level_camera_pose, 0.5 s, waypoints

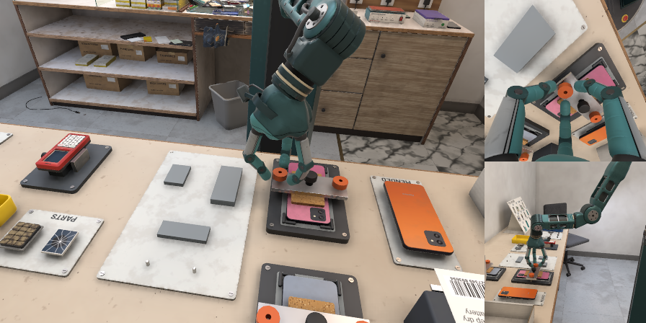R 81 349 443, 9 100 2, 98 -9 19, 35, tips 0 -26 153, 22 13 152, -23 13 153. Base. Camera 1208, 2 60 80, 100 -3 0
R520587361509600502598491519035t500500500i500500500m500500500 B500500500

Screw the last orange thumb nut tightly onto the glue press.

R520587361503600508528491596035
